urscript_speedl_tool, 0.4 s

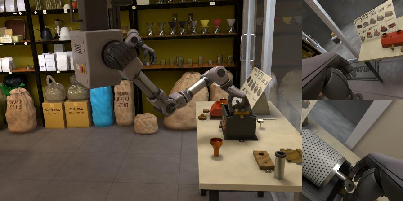R 429 494 1496, 0 100 0, 100 0 -10, 35, tips 14 21 124, 23 71 125, 5 72 125, -11 40 66, -27 38 59. L -24 317 2048, 0 100 -1, -89 -1 -47, 40, tips 15 -19 124, 23 -74 125, 5 -75 126, -13 -75 122, -34 -75 109. Base. Camera 662, -1 27 96, 100 5 0

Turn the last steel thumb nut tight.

speedl(in_tool([0.008, -0.005, 0.000, 0.01, 0.01, -1.66]), a=5) # right
rq_move(162) # right
set_thumb([0.002, 0.000, 0.000]) # right
set_index([0.000, 0.000, 0.000]) # right
set_middle([0.000, 0.000, 0.000]) # right
set_ring([0.000, 0.000, 0.000]) # right
set_little([0.000, 0.000, 0.000]) # right
speedl(in_tool([0.000, 0.000, 0.000, 0.00, 0.00, 0.00]), a=5) # left
rq_move(148) # left
set_thumb([0.000, 0.000, 0.000]) # left
set_index([0.000, 0.000, 0.000]) # left
set_middle([0.000, 0.000, 0.000]) # left
set_ring([0.000, 0.000, 0.000]) # left
set_little([0.000, 0.000, 0.000]) # left
set_base([0.000, 0.000, 0.000])
